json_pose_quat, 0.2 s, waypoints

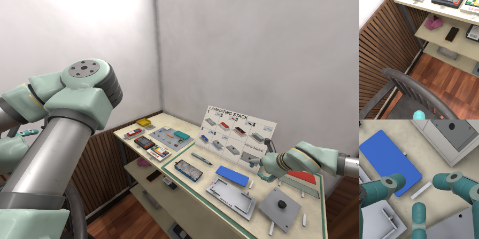R 628 -241 140, 56 21 -80, -6 -95 -30, 37, tips 0 -26 147, 23 13 147, -23 13 147. L 353 487 336, 79 20 -58, 35 -92 16, 142, tips 0 82 147, 71 -41 147, -71 -41 147. Base. Head 12 26. Camera 115 17 608, 88 19 -44, 21 -98 0
{"right": {"position": [0.628, -0.241, 0.140], "rotation": [0.136, -0.945, 0.075, -0.287], "gripper": 0.037, "thumb": [0.000, -0.026, 0.147], "index": [0.023, 0.013, 0.147], "middle": [-0.023, 0.013, 0.147]}, "left": {"position": [0.353, 0.487, 0.336], "rotation": [0.011, -0.866, -0.197, -0.460], "gripper": 0.142, "thumb": [0.000, 0.082, 0.147], "index": [0.071, -0.041, 0.147], "middle": [-0.071, -0.041, 0.147]}, "base": [0.000, 0.000, 0.000], "head": [0.209, 0.453]}

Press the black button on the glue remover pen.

{"right": {"position": [0.629, -0.240, 0.141], "rotation": [0.137, -0.945, 0.076, -0.286]}, "left": {"position": [0.353, 0.488, 0.336], "rotation": [0.010, -0.865, -0.198, -0.460]}, "base": [0.022, -0.020, 0.121]}
